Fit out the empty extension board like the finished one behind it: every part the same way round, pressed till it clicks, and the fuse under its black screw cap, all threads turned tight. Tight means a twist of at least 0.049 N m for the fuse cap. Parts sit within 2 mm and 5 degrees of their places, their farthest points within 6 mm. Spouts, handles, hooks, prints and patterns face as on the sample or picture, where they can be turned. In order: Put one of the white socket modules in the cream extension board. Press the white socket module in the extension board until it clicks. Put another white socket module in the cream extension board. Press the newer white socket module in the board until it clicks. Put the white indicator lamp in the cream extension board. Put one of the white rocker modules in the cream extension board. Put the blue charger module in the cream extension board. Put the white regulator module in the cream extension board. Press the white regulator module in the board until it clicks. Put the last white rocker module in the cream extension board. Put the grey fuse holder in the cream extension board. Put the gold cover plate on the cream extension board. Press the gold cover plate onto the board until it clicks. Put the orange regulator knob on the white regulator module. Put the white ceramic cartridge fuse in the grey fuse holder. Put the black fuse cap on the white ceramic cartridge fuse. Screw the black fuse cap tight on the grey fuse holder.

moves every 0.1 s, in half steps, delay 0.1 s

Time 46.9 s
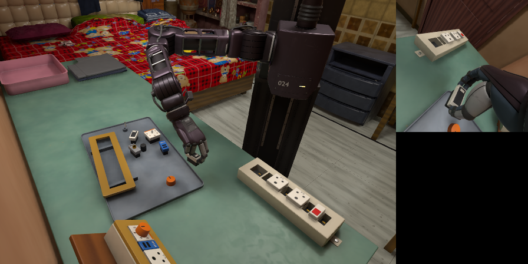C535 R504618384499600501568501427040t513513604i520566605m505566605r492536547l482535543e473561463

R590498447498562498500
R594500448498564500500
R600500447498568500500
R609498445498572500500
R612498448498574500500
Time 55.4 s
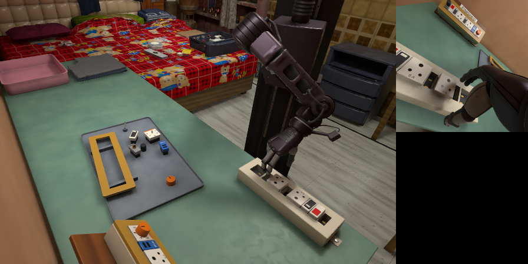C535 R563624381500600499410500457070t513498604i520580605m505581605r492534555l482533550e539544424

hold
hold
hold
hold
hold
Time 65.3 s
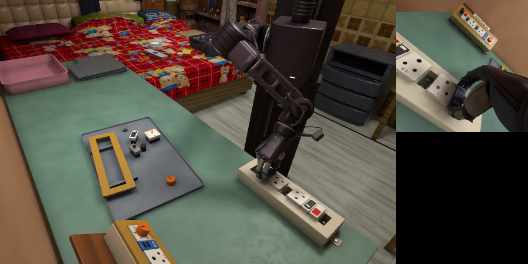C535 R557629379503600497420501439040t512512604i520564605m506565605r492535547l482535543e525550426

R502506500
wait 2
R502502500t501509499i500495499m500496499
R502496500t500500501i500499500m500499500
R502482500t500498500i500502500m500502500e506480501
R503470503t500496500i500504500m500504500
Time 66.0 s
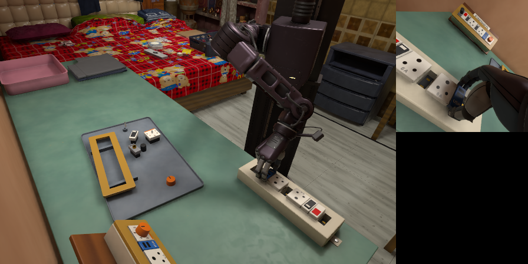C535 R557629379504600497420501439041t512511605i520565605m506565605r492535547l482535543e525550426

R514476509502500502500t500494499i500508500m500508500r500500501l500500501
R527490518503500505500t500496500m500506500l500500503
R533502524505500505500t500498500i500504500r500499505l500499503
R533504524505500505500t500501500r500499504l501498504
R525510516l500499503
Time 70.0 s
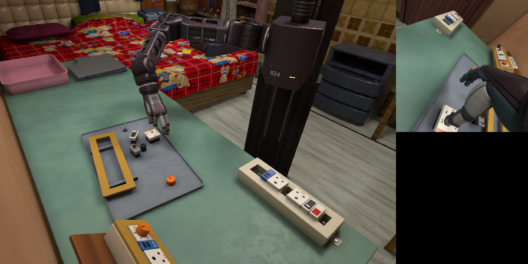C535 R470624428500600500552500415069t512498604i520580606m505580605r492534555l482533550e476560507

R473510512500484502500
R493504505
hold
R502498500500500500500
hold
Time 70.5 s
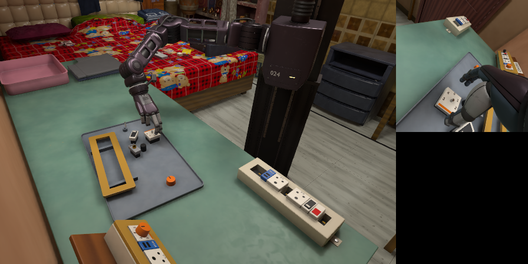C535 R465625431500600500560500420069t512498604i520580606m505580605r492534555l482533550e476562504

hold
R502512498t500505500i500496500m500495501
R502526498502500500500
R500532500t500505500i500496500m500495500
R500530500t500505500i500496500m500495500
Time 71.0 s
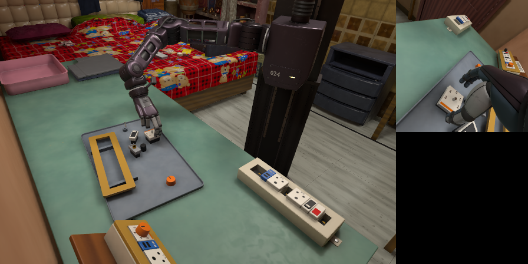C535 R465629431500600500560500420061t512502604i520577606m505576606r492534555l482533550e476563504

R502524500t500505500i500496500m500495500
R502516500t500505500i500496500m500495500
Rt500505500i500496500m500495500
R502502500t500505500i500496500m500495500
Rt500504500i500496500m500495500
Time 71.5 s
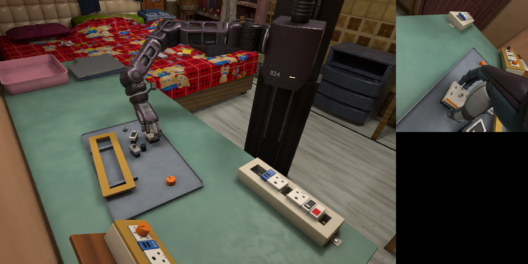C535 R464633431500600500560500420047t512509604i520571606m505568605r492534555l482533550e476565502

Rt500504500i500496500m500495500
Rt500499500i500495500m501500500
Ri500495500
Ri500498500
Rt501508500i500498500m500496499
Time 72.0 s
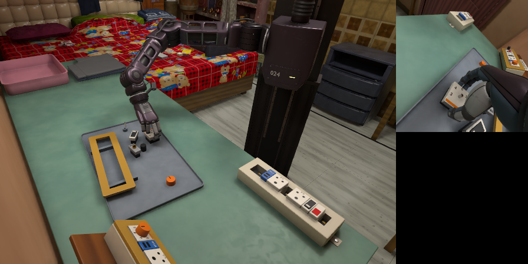C535 R464634431500600500561501420044t512509604i520565606m506566606r492534555l482533550e476565502

Rt501515498i499496499m499492498r500500498l501500498
Rt501519497i499493499m499491498
Rr500500497
R502490498t501517497i499490498m500490497l500500498
R502472498r500500498
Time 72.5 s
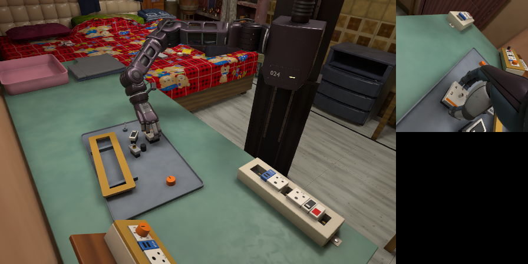C535 R464633431500600501560501420040t513513604i520565606m505565605r492534553l482533548e476565502

R502456500r500500498l500500498
R504448501
R502458500i500492499m500491498r500500498l500501498
R502476500
Rr500500498l500501498
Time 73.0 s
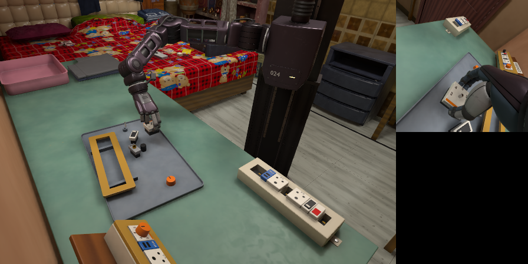C535 R465624431500600500561501420040t513512604i520565605m506564605r492534550l482534545e476562504

hold
hold
R515490489500508500500r500501499e502488500
R530480476500516500500
R557472456500530500500
R579472442500544500500
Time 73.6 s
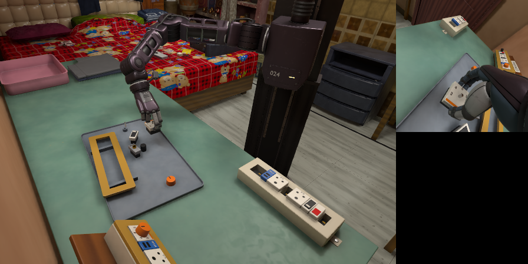C535 R467622429500600501556500417040t513512604i520565605m506565605r492534548l482535543e476560505

R593478433500550500500
R596488432500552500500t501518497r499501499e499478467
R597496434500552500500e500482447
R599498436500552500500
R600498441498554500500
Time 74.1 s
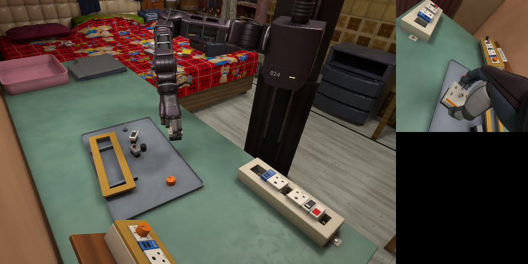C535 R488618413499600502519502402040t513512604i520565605m506565605r491535547l482535543e476555498

R610498439498558500500
R621498437498564500500
R629498439498566500500e547494349
R632498444498566500500e574480338
R636498451498566500500e610456332
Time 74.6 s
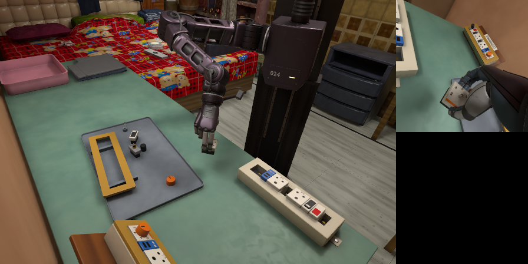C535 R517618398500600502469502405040t512512604i520565605m506565605r491535547l482535543e482552469

R633500455498564500500e642438344
R619504464498556500500e649438376
R599508471500548500500e640454409
R565512484500532500500e598476447
R537514492500516500500e560490471
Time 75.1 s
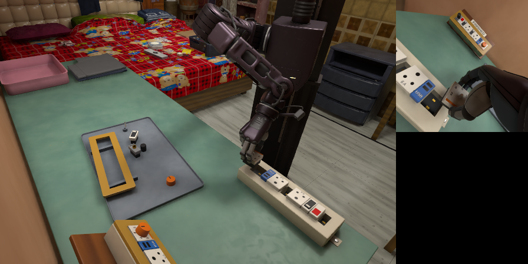C535 R547619387501600501427501432040t512512604i520565605m506565605r491535547l482535543e514540434

R515510497498506500500
hold
hold
hold
R502508500502500500500
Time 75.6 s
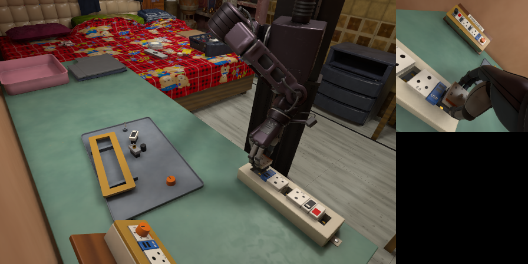C535 R552621386501600500421501438040t512512604i520565605m506565605r491535547l482535543e522539431

R502516500
R502516500
R502512500
R502512502
R502512502
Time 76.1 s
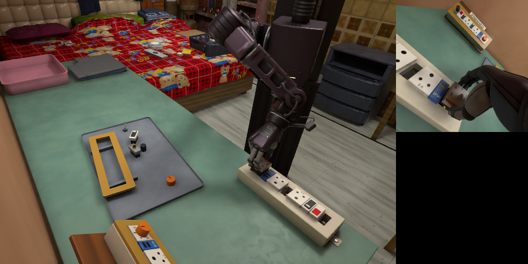C535 R552624386501600501422501438040t512512604i520565605m506565605r491535547l482535543e522541430

R502510500
R502506500
R502504500
hold
hold
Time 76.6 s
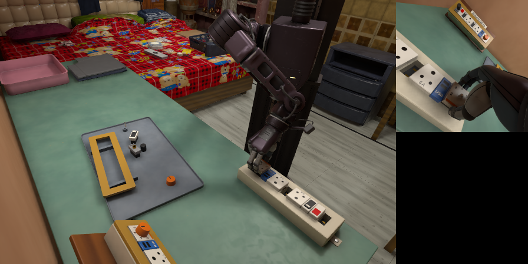C535 R552626386501600501421501438040t512512604i520565605m506565605r491535547l482535543e523543429

hold
R502506502498500500500
R502512502497500497500
R502516502497500497500
R502514500
R502508500
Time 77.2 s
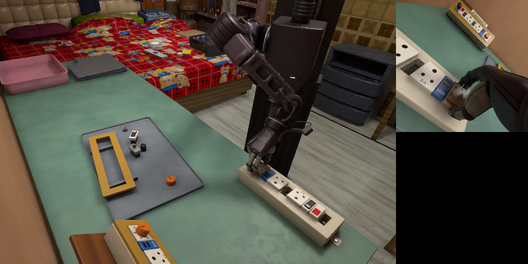C535 R552629386502600499421501438040t512512604i520565605m506565605r491535547l482535543e522545429

hold
R502502500
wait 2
R502500500t501509499i499496499m500496499
R502496500t500499500i500499500m500499500
R502486500t500498500i500502500m500502500
R502474500t500496500i500504500m500504500
R502478500t500496500i500507500m500506500r500500501l500500501e503480505
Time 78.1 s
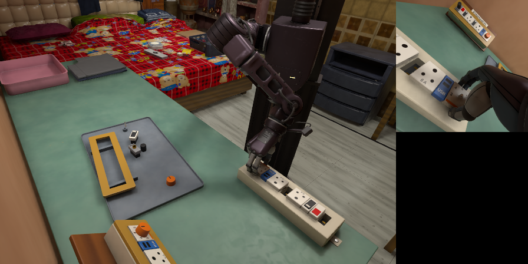C535 R552629386502600499421501438043t512510604i520566605m506566605r491535547l482535543e522545429

Ri500505500r501498503l500499503
Rt501499500r500499505l500499502
R502498500r500499503l501499504
Rm499500500r500500502l500500503
Rr500500502
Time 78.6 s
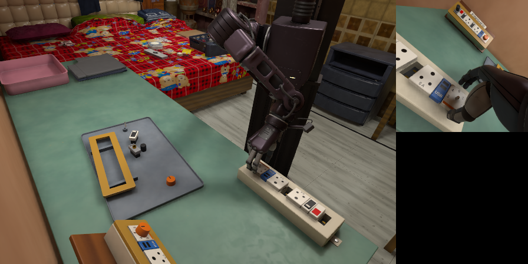C535 R552626386502600499421501438052t512507604i520572605m506571605r492534551l481534545e522542429

Rt500506500i500494500m500494500r500500504l500499503
R502500502500500502500t500512500i500488500m500488500l501499502
Rt500512500i500488500m500488500
Rt500502500i500499500m500499500
R504500501502500502500t500507499i499497499m500497499r500500499l500500499
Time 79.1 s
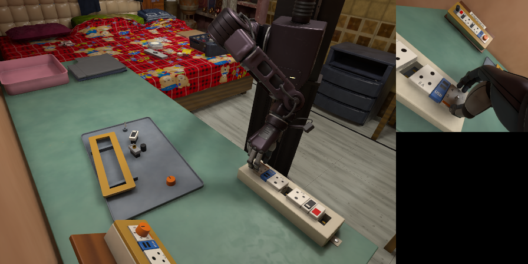C535 R552626386502600499421500438030t513517604i520560605m505560605r492534556l482533550e522542429

Rt500503500i500497500m500497500r501500500l501500500
Rr500500501l500500501
Rt500503500i500498500m500498500r499500500l500501500
R502502502502500502500t500499500i499500500m500500501r499500500l499500500
R502508502t499500500i500499500m500500501l500500499
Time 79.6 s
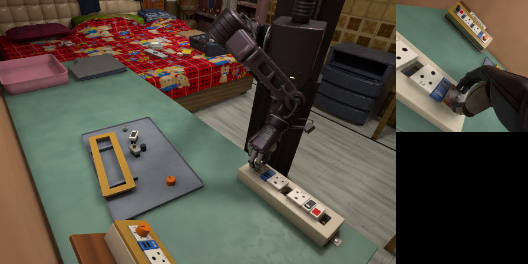C535 R552626386501600500422500438024t513521604i520558605m505558605r492534556l482533550e523542429

R502512500m500499500l500499500
R502516500t500501500m500500499l501500500
R502520500
R502526500i500501500
R502532500
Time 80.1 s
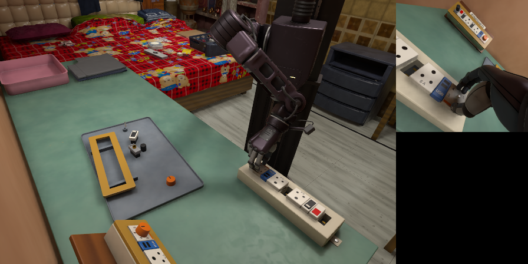C535 R552627386499600499421499438025t512520604i520557605m505558605r491534555l482533550e523544428

Rt501505499i500499500m500499500
R502528502t502509499i500497500m500497500r500500498l500500499
R500510500l500500498
R502494500r500500497
R500490500m500499500l500500498
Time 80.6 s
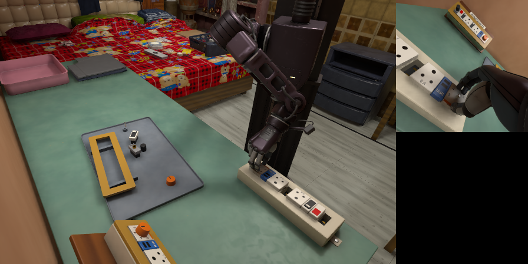C535 R552627386499600500421499438024t512520605i520558605m505555604r491534554l482533549e523544428

Rr500501498
Rt499495501i500503501m500503501r500500502l500500501
Rt499494501r500501503l501499502
R502498500r500499502
Rr500500502l500500501
